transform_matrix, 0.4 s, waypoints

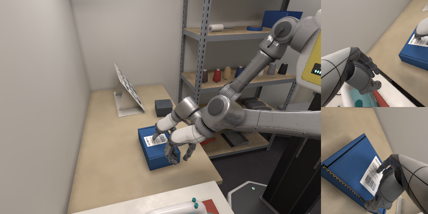R 593 -399 93, -18 -40 -90, 98 -17 -12, 56, tips 11 5 134, 14 107 133, 7 47 80, -11 43 71. L 677 -130 234, 0 0 -100, -81 59 0, 17, tips 16 -34 134, 25 -67 135, 7 -67 135, -11 -67 131. Base. Camera 942 231 700, -40 -76 -51, -89 46 0
right matrix: 0.109 0.978 -0.179 0.593 0.902 -0.174 -0.396 -0.399 -0.418 -0.119 -0.901 0.093; gripper: 0.056; thumb: 0.011 0.005 0.134; index: 0.014 0.107 0.133; middle: 0.007 0.047 0.080; ring: -0.011 0.043 0.071
left matrix: -0.588 -0.809 0.000 0.677 -0.809 0.588 0.001 -0.130 -0.001 0.001 -1.000 0.234; gripper: 0.017; thumb: 0.016 -0.034 0.134; index: 0.025 -0.067 0.135; middle: 0.007 -0.067 0.135; ring: -0.011 -0.067 0.131
base: 0.000 0.000 0.000

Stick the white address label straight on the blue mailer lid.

right matrix: 0.103 0.976 -0.191 0.590 0.901 -0.173 -0.397 -0.400 -0.420 -0.131 -0.898 0.088; gripper: 0.054; thumb: 0.011 0.006 0.134; index: 0.020 0.104 0.135; ring: -0.011 0.044 0.071
left gripper: 0.016; index: 0.025 -0.068 0.135; middle: 0.007 -0.068 0.135; ring: -0.012 -0.068 0.131
